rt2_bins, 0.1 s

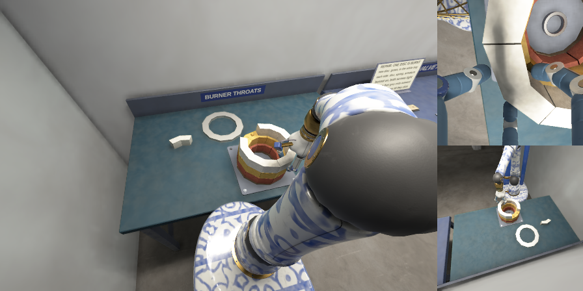R 282 -197 144, 5 3 -100, 86 -51 3, 50, tips 0 -32 146, 30 17 147, -28 16 146. Base. Camera 14 134 654, 61 -14 -78, -22 -98 0

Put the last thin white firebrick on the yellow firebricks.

0 128 128 134 128 128 128 164 128 128 128 128 128 128 128 128 128 128 128 128
